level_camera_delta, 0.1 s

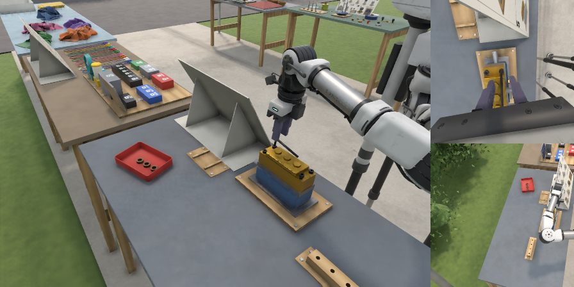R 191 457 694, -5 100 7, 73 -1 68, 32. Base. Camera 639, 0 58 82, 100 0 0

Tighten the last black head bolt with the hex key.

R495500505500520502500
